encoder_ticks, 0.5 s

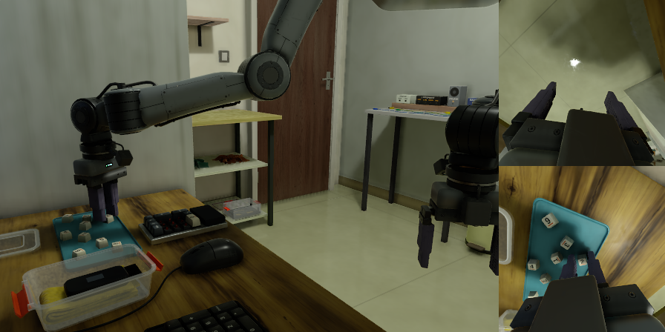R joints 14 16 59 63 36 -83 6, 263 -682 24, 0 0 -100, -97 22 0, 24. L joints -1 1 -44 90 8 -88 36, 321 -10 20, 0 0 -100, 0 -100 0, 94. Torso joints 516. Base. Camera 910 -208 308, -94 -23 -24, -23 97 -1
2207,2229,2723,2767,2459,1106,2122,24,2032,2060,1549,3075,2137,1042,2458,94,516,0,0,2048

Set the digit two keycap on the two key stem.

2211,2230,2726,2757,2455,1118,2123,12,2032,2060,1549,3075,2137,1042,2458,94,516,0,0,2048
